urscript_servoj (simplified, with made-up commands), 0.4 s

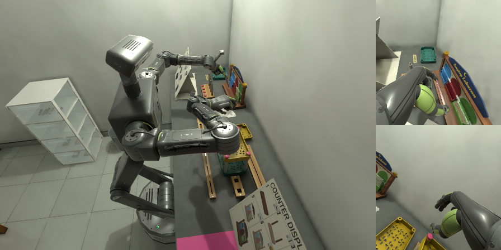R joints 97 13 -101 124 21 -91 102, 458 73 280, 53 14 -83, 81 21 55, 39, tips 15 20 124, 23 74 125, 7 74 125, -10 40 66, -21 39 59. L joints 75 77 -79 96 43 -68 135, 553 530 220, 65 -13 -75, -2 -99 16, 47, tips 14 -4 124, 15 -88 125, 6 -45 64, -10 -42 58, -22 -41 52. Torso joints 451. Base. Camera 228 -683 925, 1 72 -69, 99 -9 -8
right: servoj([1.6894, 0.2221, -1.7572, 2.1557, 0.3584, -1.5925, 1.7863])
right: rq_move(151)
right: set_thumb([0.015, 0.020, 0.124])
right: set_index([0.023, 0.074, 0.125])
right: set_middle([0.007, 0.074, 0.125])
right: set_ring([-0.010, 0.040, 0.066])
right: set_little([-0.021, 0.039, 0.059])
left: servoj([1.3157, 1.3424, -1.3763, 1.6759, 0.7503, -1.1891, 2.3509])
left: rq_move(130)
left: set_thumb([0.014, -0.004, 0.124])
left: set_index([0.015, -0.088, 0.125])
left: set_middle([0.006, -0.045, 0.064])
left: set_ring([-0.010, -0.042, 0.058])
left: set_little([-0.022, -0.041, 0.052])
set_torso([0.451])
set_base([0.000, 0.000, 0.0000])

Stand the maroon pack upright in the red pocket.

right: servoj([1.6888, 0.2212, -1.7583, 2.1592, 0.3564, -1.5969, 1.7886])
right: rq_move(150)
right: set_ring([-0.010, 0.040, 0.065])
left: servoj([1.2856, 1.2334, -1.4288, 1.4165, 0.7454, -1.0054, 2.3202])
left: rq_move(171)
left: set_thumb([0.015, -0.012, 0.124])
left: set_index([0.016, -0.080, 0.125])
left: set_ring([-0.010, -0.042, 0.057])
left: set_little([-0.021, -0.041, 0.052])
set_base([0.000, 0.000, 0.0002])
